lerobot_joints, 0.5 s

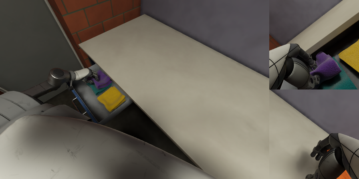R joints 61 127 -92 117 -105 27 -135, 373 -590 1003, -1 0 -100, 91 -41 0, 46, tips 14 20 134, 25 82 135, 6 82 135, -11 82 131. L joints -25 60 -4 93 -62 25 108, 426 493 783, 26 -12 -96, -88 38 -29, 9, tips 17 -43 132, 24 -68 135, 6 -69 135, -12 -66 132. Torso joints 746. Base. Head 25 58. Camera 114 29 1430, 48 22 -85, 42 -91 0
{"right_j1.pos": 61.0, "right_j2.pos": 127.5, "right_j3.pos": -92.1, "right_j4.pos": 117.3, "right_j5.pos": -105.0, "right_j6.pos": 27.0, "right_j7.pos": -134.8, "right_grip.pos": 44, "right_thumb_x.pos": 13.5, "right_thumb_y.pos": 19.9, "right_thumb_z.pos": 134.3, "right_index_x.pos": 25.0, "right_index_y.pos": 81.6, "right_index_z.pos": 135.0, "right_middle_x.pos": 6.4, "right_middle_y.pos": 81.7, "right_middle_z.pos": 135.1, "right_ring_x.pos": -11.5, "right_ring_y.pos": 82.3, "right_ring_z.pos": 131.1, "left_j1.pos": -25.2, "left_j2.pos": 60.3, "left_j3.pos": -4.2, "left_j4.pos": 93.2, "left_j5.pos": -61.5, "left_j6.pos": 24.6, "left_j7.pos": 107.9, "left_grip.pos": 9, "left_thumb_x.pos": 17.5, "left_thumb_y.pos": -42.8, "left_thumb_z.pos": 132.2, "left_index_x.pos": 24.1, "left_index_y.pos": -67.8, "left_index_z.pos": 135.3, "left_middle_x.pos": 6.5, "left_middle_y.pos": -68.7, "left_middle_z.pos": 135.1, "left_ring_x.pos": -11.6, "left_ring_y.pos": -65.6, "left_ring_z.pos": 132.3, "t1.pos": 746.2, "forward.pos": 0.0, "left.pos": 0.0, "turn_left.pos": 0.0, "pan.pos": 24.9, "tilt.pos": 57.9}

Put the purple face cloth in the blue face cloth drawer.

{"right_j1.pos": 61.0, "right_j2.pos": 127.5, "right_j3.pos": -92.1, "right_j4.pos": 117.3, "right_j5.pos": -105.0, "right_j6.pos": 27.0, "right_j7.pos": -134.8, "right_grip.pos": 44, "right_thumb_x.pos": 13.4, "right_thumb_y.pos": 20.6, "right_thumb_z.pos": 134.3, "right_index_x.pos": 25.0, "right_index_y.pos": 81.7, "right_index_z.pos": 135.0, "right_middle_x.pos": 6.4, "right_middle_y.pos": 81.8, "right_middle_z.pos": 135.2, "right_ring_x.pos": -11.5, "right_ring_y.pos": 82.5, "right_ring_z.pos": 131.1, "left_j1.pos": -25.4, "left_j2.pos": 58.9, "left_j3.pos": -3.6, "left_j4.pos": 92.6, "left_j5.pos": -61.0, "left_j6.pos": 25.2, "left_j7.pos": 105.9, "left_grip.pos": 0, "left_thumb_x.pos": 18.5, "left_thumb_y.pos": -58.0, "left_thumb_z.pos": 127.4, "left_index_x.pos": 23.0, "left_index_y.pos": -55.7, "left_index_z.pos": 131.2, "left_middle_x.pos": 6.5, "left_middle_y.pos": -62.8, "left_middle_z.pos": 133.2, "left_ring_x.pos": -11.5, "left_ring_y.pos": -63.4, "left_ring_z.pos": 131.4, "t1.pos": 746.2, "forward.pos": 0.0, "left.pos": 0.1, "turn_left.pos": 0.0, "pan.pos": 24.9, "tilt.pos": 57.9}
